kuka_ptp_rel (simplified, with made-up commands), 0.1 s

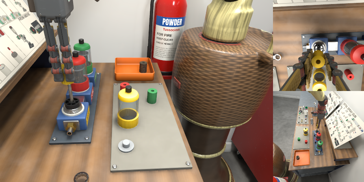R joints -20 22 22 85 0 50 31, 615 217 1028, 1 0 -100, -19 -98 0, 27. Torso joints 267. Camera 580 672 1242, -25 -81 -53, -96 27 3

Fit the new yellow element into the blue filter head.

PTP_REL {A1 0.02, A2 0.23, A3 0.18, A4 -0.02, A5 0.00, A6 -0.39, A7 -0.02}
GRIP(16.5)
